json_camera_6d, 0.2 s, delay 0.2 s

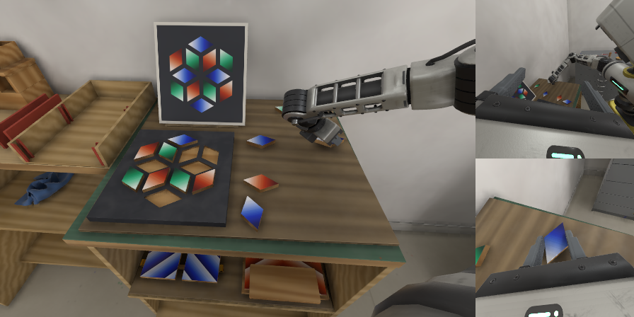R 265 -63 638, 65 25 72, 48 60 -64, 42. L -319 -168 74, 92 -22 34, 34 86 -38, 110. Base. Head -25 43. Camera 430, 0 -73 -68
{"right": {"position": [0.265, -0.063, 0.638], "rotation": [0.588, -0.763, -0.271, 0.482, 0.599, -0.640], "gripper": 0.042}, "left": {"position": [-0.319, -0.168, 0.074], "rotation": [0.204, -0.465, -0.861, 0.344, 0.858, -0.382], "gripper": 0.110}, "base": [0.000, 0.000, 0.000], "head": [-0.433, 0.752]}

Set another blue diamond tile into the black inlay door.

{"right": {"position": [0.234, -0.078, 0.609], "rotation": [0.504, -0.844, -0.182, 0.661, 0.513, -0.547], "gripper": 0.032}, "left": {"position": [-0.319, -0.168, 0.073], "rotation": [0.204, -0.465, -0.861, 0.344, 0.858, -0.382], "gripper": 0.110}, "base": [0.000, 0.000, 0.000], "head": [-0.433, 0.752]}
